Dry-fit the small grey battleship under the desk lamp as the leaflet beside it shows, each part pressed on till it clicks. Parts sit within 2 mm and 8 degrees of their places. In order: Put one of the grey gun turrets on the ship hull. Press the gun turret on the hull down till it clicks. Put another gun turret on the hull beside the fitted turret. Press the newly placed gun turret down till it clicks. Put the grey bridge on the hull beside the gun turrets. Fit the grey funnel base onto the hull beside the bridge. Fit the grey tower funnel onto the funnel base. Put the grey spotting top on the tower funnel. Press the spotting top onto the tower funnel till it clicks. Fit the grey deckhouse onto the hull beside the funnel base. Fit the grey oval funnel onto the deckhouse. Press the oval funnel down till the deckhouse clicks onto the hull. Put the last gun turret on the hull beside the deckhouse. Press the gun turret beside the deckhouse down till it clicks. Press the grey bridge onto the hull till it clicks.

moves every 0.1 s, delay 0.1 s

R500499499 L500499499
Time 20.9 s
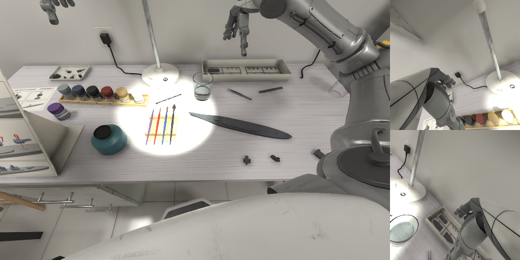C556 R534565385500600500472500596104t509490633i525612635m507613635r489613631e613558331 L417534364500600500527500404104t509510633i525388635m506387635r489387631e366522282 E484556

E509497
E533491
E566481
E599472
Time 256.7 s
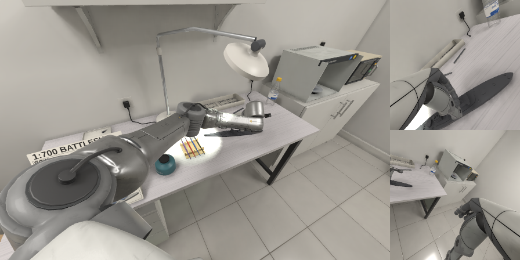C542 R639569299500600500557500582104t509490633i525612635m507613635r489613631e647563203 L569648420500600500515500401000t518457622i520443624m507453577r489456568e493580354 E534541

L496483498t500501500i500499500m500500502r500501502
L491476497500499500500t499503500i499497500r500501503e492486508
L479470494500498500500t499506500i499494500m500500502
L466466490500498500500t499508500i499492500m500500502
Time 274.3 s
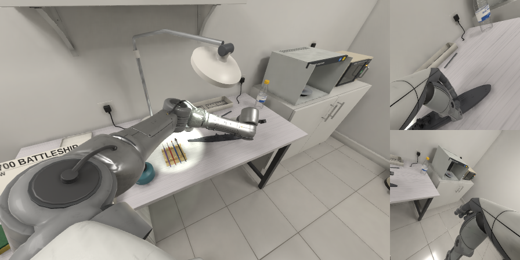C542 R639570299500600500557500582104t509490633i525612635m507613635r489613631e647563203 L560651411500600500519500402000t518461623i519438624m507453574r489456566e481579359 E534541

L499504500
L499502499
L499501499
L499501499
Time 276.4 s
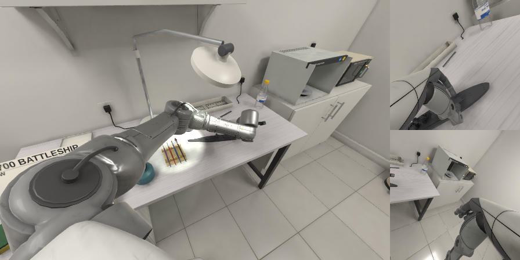C542 R639570299500600500557500582104t509490633i525612635m507613635r489613631e647563203 L560653411500600500519500402008t517467623i518432623m507453579r489457571e482581358 E534541

L499493500
hold
hold
hold
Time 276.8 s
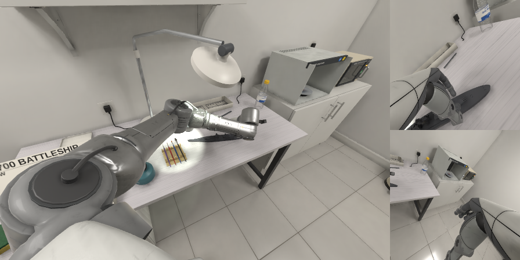C542 R639570299500600500557500582104t509490633i525612635m507613635r489613631e647563203 L561651411500600500519500402008t517467623i518432623m507453580r489457571e481580359 E534541

L497501500t501495499i501503500
L495502500t501494499i501505500
hold
L498500500t501495500i500505500
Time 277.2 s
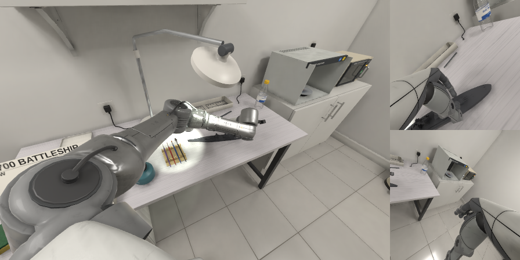C542 R639570299500600500557500582104t509490633i525612635m507613635r489613631e647563203 L560652412500600500519500402002t518462622i519435624m507453580r489457571e481580359 E534541

L499501500i500505500
L499503499t500496500i500505500
L498504499t501496500i501505500
L498504499t501496500i501505500
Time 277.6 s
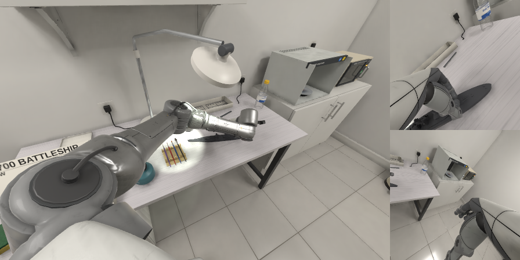C542 R639570299500600500557500582104t509490633i525612635m507613635r489613631e647563203 L560653412500600500519500402000t518458622i519440624m507453580r489457571e481581359 E534541

L498503500t500498500i500503499
L499502499t500497499i500503498m500500497r500500497
L499502499i500503499
Lm500500496r500500497
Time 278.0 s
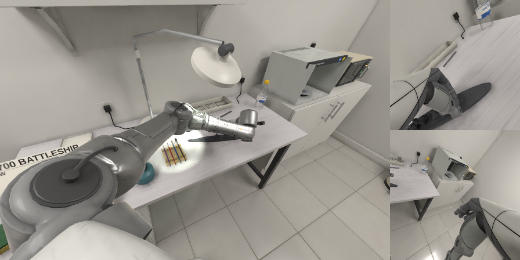C542 R639570299500600500557500582104t509490633i525612635m507613635r489613631e647563203 L560654412500600500519500402000t519456622i520443623m507453578r489457569e481582358 E534541

Lm500500497r500499498
Lm500500497r500499498
Lr500499498
hold
hold
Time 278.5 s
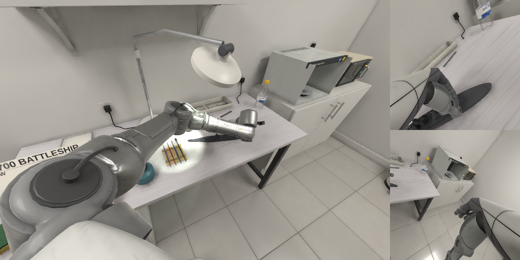C542 R639570299500600500557500582104t509490633i525612635m507613635r489613631e647563203 L560654412500600500519500402000t519456622i520444623m507453574r489455566e481582358 E534541

L499503499
hold
hold
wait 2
L498504498
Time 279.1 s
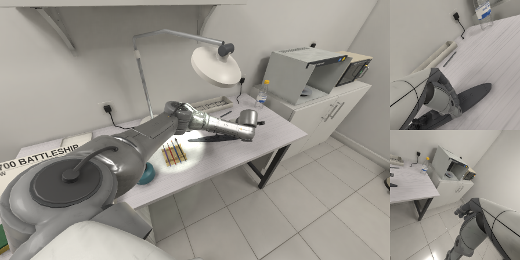C542 R639570299500600500557500582104t509490633i525612635m507613635r489613631e648563204 L560654412500600500519500402000t519456622i520444623m507453574r489455565e481582358 E534541

L498505498
hold
hold
L499505499
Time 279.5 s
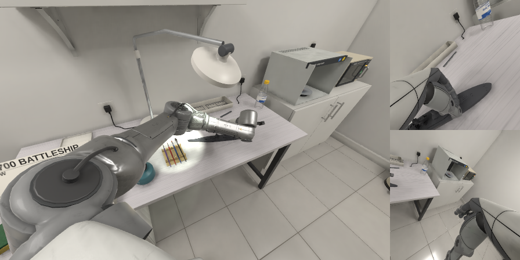C542 R639570299500600500557500582104t509490633i525612635m507613635r489613631e648563204 L560654412500600501519500402000t519456622i520444623m507453574r489455565e481582358 E534541

Le505500499
hold
hold
L499506498
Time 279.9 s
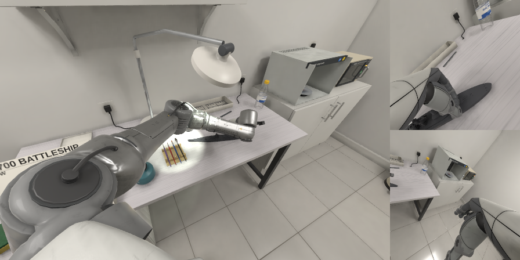C542 R639569299500600500557500582104t509490633i525612635m507613635r489613631e648563204 L560654413500600501519500402000t519456622i520444623m507453574r489455565e482581359 E534541

L499508498
hold
hold
hold
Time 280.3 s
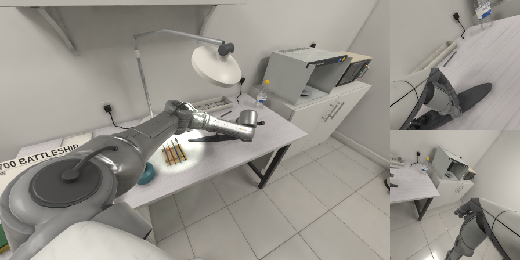C542 R639569299500600500557500582104t509490633i525612635m507613635r489613631e648563204 L560654413500600501519501402000t519456622i520444623m507453574r489455565e482581359 E534541

L499504498
L499501498
L499498498
L499494498
L499490499t500502500i500497500m500500501r500500501
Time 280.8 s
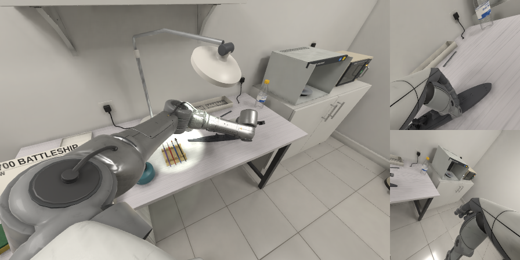C542 R639569299500600500557500582104t509490633i525612635m507613635r489613631e647563203 L560654412500600500519500402000t519456622i519443624m507453574r489455565e481580359 E534541

L498488499t498511500i499489500m500501503r500501504
L498488499t497517500i498483500m500502504r500501505
L499490499i498485500m500501504r500501505
L499491500
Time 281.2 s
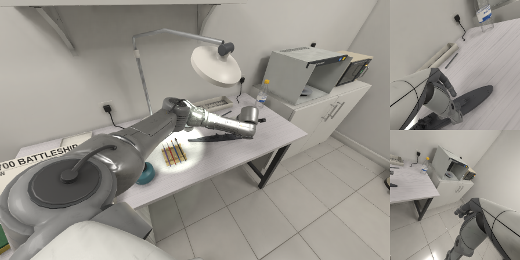C542 R639569299500600500557500582104t509490633i525612635m507613635r489613631e647563203 L559649412500600500519500402010t517468622i518430624m507454577r489456570e480579359 E534541

L499493500m500498502r500500501
hold
Lm500499501
hold
hold
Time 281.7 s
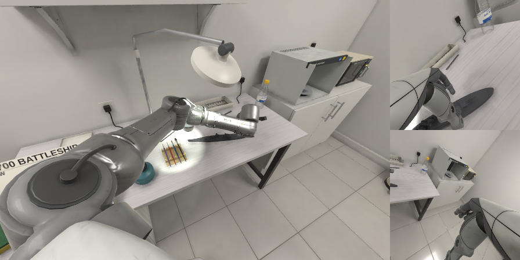C542 R639569299500600500557500582104t509490633i525612635m507613635r489613631e647563203 L560647412500600500519500402018t516473622i517425624m507453580r489457571e480577360 E534541

L500490492t499503500i499497500
L499480484t499507500i499494500e495490503
L492474477t498510502i499491502e487486506
L482474471t498511506i500490506e479486508
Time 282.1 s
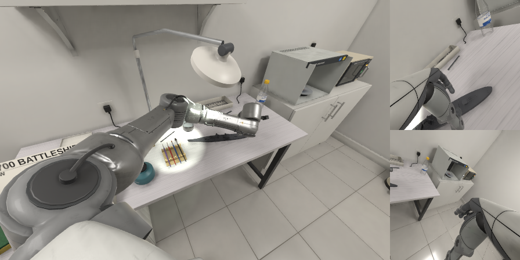C542 R639570299500600500557500582104t509490633i525612635m507613635r489613631e647563203 L558641406500600500519500402027t515479623i516419624m507453580r489457571e476574362 E534541

L470480470t497511508i500490508
L461488472t498510509i500490509
L457493474t498510506i500492506
L457494474t498509503i500493503e460496502
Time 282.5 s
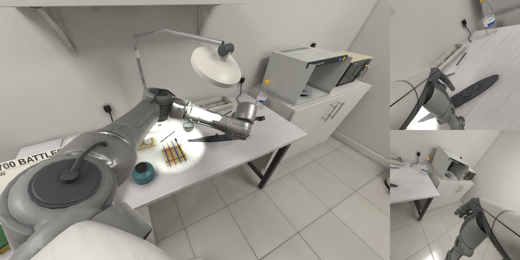C542 R639570299500600500557500582104t509490633i525612635m507613635r489613631e647563203 L546635395501600501519501402046t512492632i516406634m507453580r489457571e464571364 E534541

L457494473t499505500e463492501
L457493473t500501500
L459493475
L463494477
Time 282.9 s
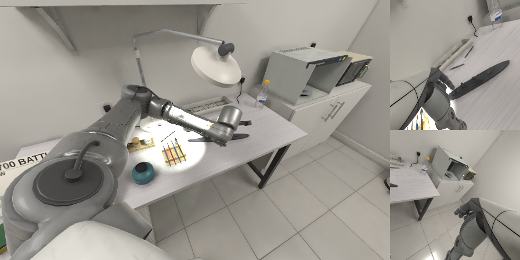C542 R639569299500600500557500582104t509490633i525612635m507613635r489613631e648563203 L528632384501600501519501402054t511497634i516401636m507453580r489457571e446568365 E534541

L469496481
L477497485
L487498491
hold
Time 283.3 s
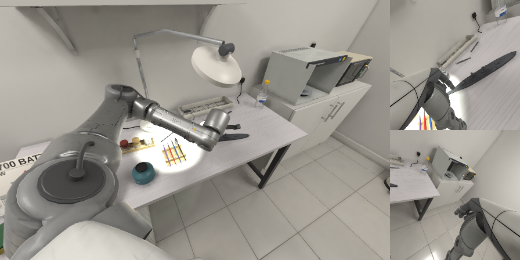C542 R639569299500600500557500582104t509490633i525612635m507613635r489613631e648563204 L517630377501600500519500402054t511497634i516401636m507453580r489457571e434567363 E534541

hold
hold
hold
hold
L501503507t500498500i500502500
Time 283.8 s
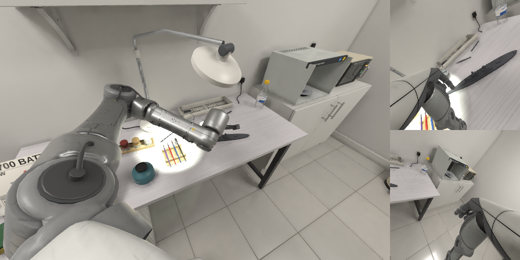C542 R639569299500600500557500582104t509490633i525612635m507613635r489613631e648563203 L516630377500600500519500402054t511497634i516401636m507453580r489457571e433567363 E534541

L503508517t501494498i500505499e505500501
L506513525t502491495i500508495
L508515531500501500500t502490492i500510492
L508516534t503490490i500510490
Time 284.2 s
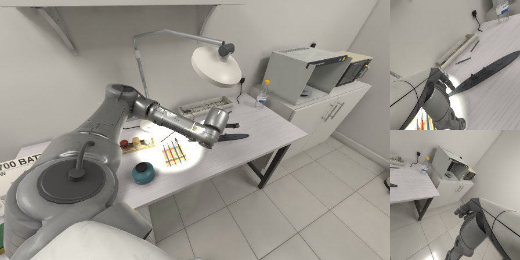C542 R639570299500600500557500582104t509490633i525612635m507613635r489613631e648563203 L518634383500600500519500402045t512491632i516407634m507453580r489457571e435567363 E534541

L507516534t502490493i500510493
L507517529t502491496i501509496
L506517523t501493499i501510499e513507501
L504515516i501506500
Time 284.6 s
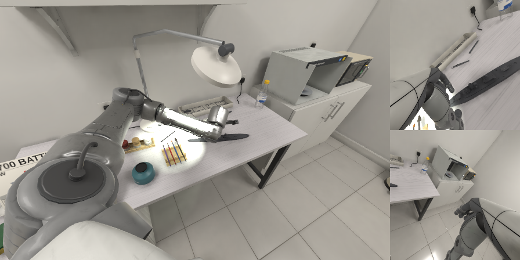C542 R639570299500600500557500582104t509490633i525612635m507613635r489613631e648563203 L522641398499600499519499402025t515478623i517420624m507453580r489457571e439571363 E534541

L503511511t500497500i500505500
L501506505t500497500
L500501501t499504499i500503499
Lt500501500i501504499m500500498r500500498
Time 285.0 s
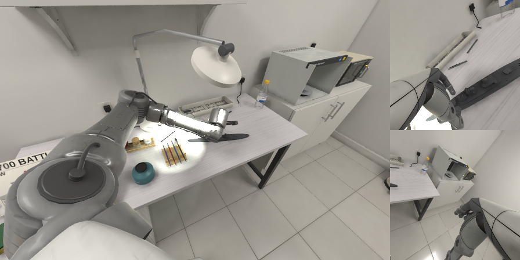C542 R639570299500600500557500582104t509490633i525612635m507613635r489613631e648563203 L523647403500600499518499402017t516474622i517427624m507453580r489457571e442573363 E534541

Lt500497500i500499500m500500501r499500500
L499499499i500502500m500500499r500500499
Li500501499m500500498r500500498
Li500499500m500500501r500500501
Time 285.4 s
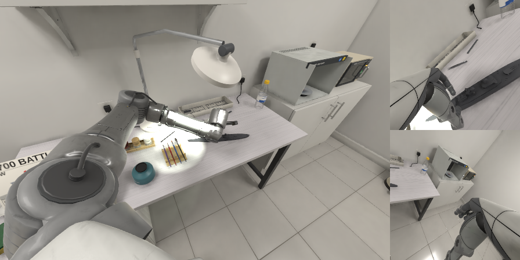C542 R639570299500600500557500582104t509490633i525612635m507613635r489613631e648563203 L523647403500600500518500402014t516472622i518429623m507453579r489457570e442573363 E534541

hold
Lr500500502
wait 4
L500499499
hold
hold
hold
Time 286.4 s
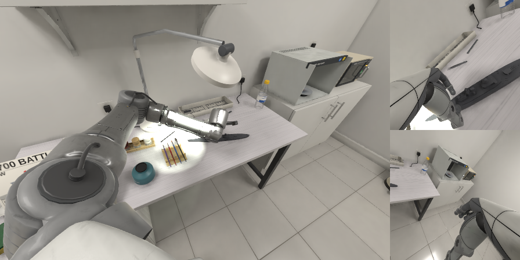C542 R639570299500600500557500582104t509490633i525612635m507613635r489613631e648563203 L524647403500600500519500402014t516471622i518428624m507453581r489457571e442573363 E534541

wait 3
L501504500501501500500
L503508500
L502506500
hold
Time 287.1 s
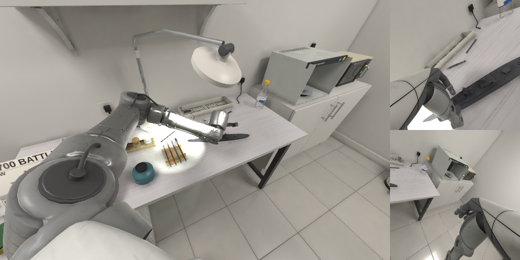C542 R639570299500600500557500582104t509490633i525612635m507613635r489613631e648563203 L524649403500600500518500402014t516471622i518428624m507453581r489457571e443574363 E534541

L499501499
L499502499
L499503499
L500504499
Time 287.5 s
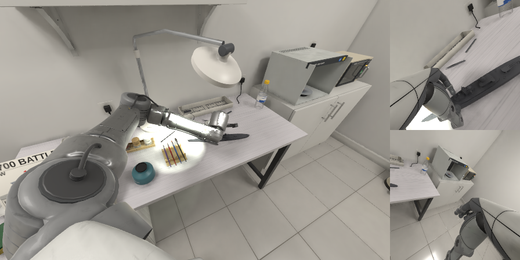C542 R639570299500600500557500582104t509490633i525612635m507613635r489613631e648563203 L524650403500600500518501402014t516471622i518428624m507453581r489457571e443575363 E534541

L500503499
L499502500
hold
hold
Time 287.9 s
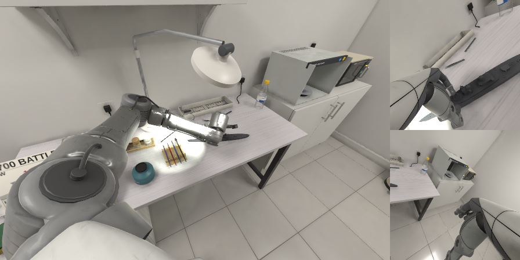C542 R639570299500600500557500582104t509490633i525612635m507613635r489613631e648563203 L524652403500600500518501402014t516471622i518428623m507453581r489457571e444576363 E534541

hold
L499500499
L499501499
Li499500500
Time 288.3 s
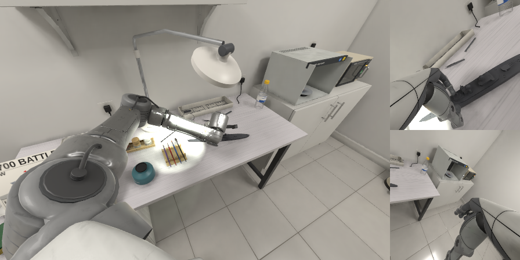C542 R639570299500600500557500582104t509490633i525612635m507613635r489613631e648563203 L524652403500600501518501402014t516471622i518428623m507453581r489457571e444576363 E534541

hold
hold
L500498499
L499496500i499500501
L499493500
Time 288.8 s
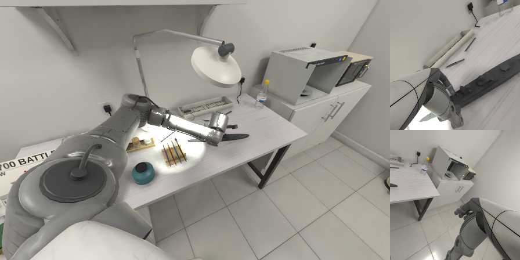C542 R639570299500600500557500582104t509490633i525612635m507613635r489613631e648563203 L524651403500600500518501402014t516471622i518428624m507453581r489457571e443576363 E534541

L499489499t500502500i500498500
L496483497t499505500i499495499
L493478494t499509500i499492499
L490475485t498510502i499490502e488485501
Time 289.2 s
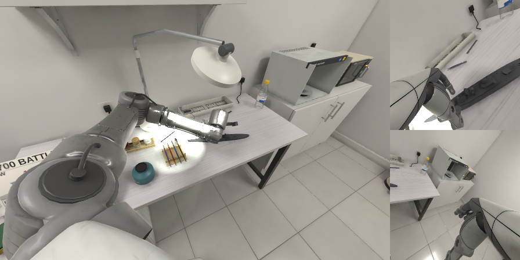C542 R639570299500600500557500582104t509490633i525612635m507613635r489613631e648563203 L523646403500600501518501402019t516474622i517424623m507453581r489457571e442574363 E534541

L489475477t498511505i499489505e488484501
L490479471t497514509i500489509e488488500
L491483468t497513509i500493508
L492485468499500500500t498506505i500495505
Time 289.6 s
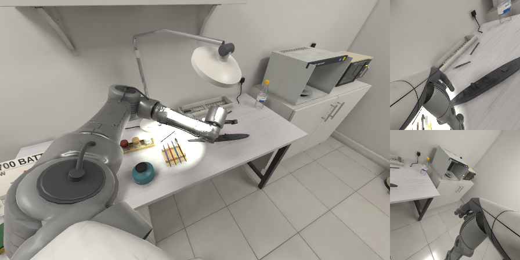C542 R639569299500600500557500582104t509490633i525612635m507613635r489613631e648563203 L519636393500600501518501402042t512489630i516409631m507453581r489457571e436568363 E534541

L492486470i500498502
L493488475
L495491481t500499500
L497495490
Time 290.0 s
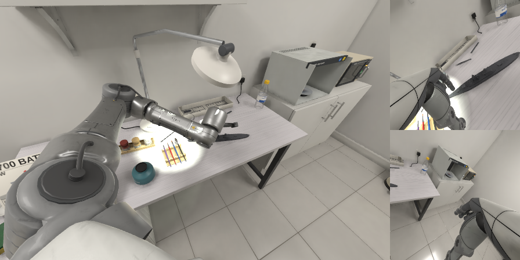C542 R639569299500600500557500582104t509490633i525612635m507613635r489613631e648563204 L516631381501600501517501402046t512492633i516406634m507453581r489457571e432566363 E534541

hold
hold
hold
hold
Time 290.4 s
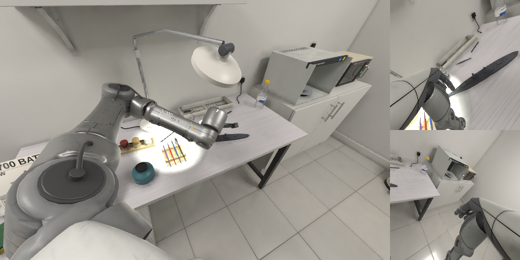C542 R639569299500600500557500582104t509490633i525612635m507613635r489613631e648563203 L516630380500600500518500402046t512492633i516406634m507453581r489457571e432566363 E534541

hold
hold
hold
hold
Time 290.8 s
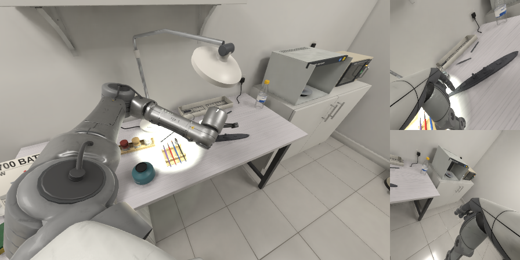C542 R639569299500600500557500582104t509490633i525612635m507613635r489613631e648563204 L516630380500600500518500402046t512492633i516406634m507453581r489457571e432566363 E534541

hold
hold
hold
hold
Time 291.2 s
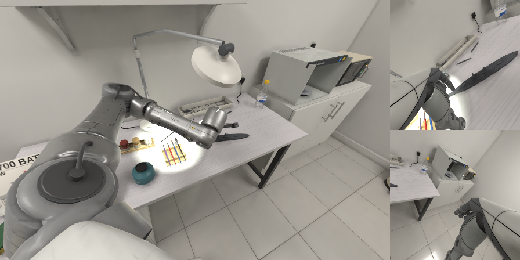C542 R639569299500600500557500582104t509490633i525612635m507613635r489613631e648563203 L516630380500600500518500402046t512492633i516406634m507453581r489457571e432566363 E534541

done
